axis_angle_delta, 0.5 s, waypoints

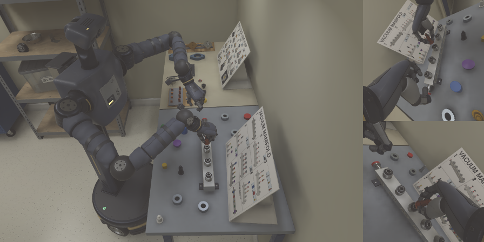R 590 3 132, 0 0 -100, 75 67 0, 11, tips 15 33 124, 24 58 125, 6 60 125, -10 43 56, -22 42 51. L 474 172 153, 0 0 -100, -87 49 0, 20, tips 17 -22 106, 17 -72 107, 6 -43 74, -10 -41 65, -21 -39 60. Base. Camera 833 -791 1062, -30 65 -69, 93 35 -7

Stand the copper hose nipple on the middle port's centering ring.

right position: 0.0 0.0 -0.9; rotation: -0.14 -0.86 -0.49 0.5; gripper: 0.0; thumb: 0.1 1.5 -0.5; index: -0.1 -0.5 -0.2; middle: 0.0 -1.0 -0.4; ring: 0.0 0.0 0.0; little: 0.1 -0.1 0.0
left position: 0.0 -0.1 0.0; gripper: 2.1; thumb: 0.0 0.1 0.0; index: 0.0 0.0 0.0; middle: 0.0 0.0 0.0; ring: 0.0 0.0 0.0; little: 0.1 0.0 0.0
base: 0.0 0.0 0.0
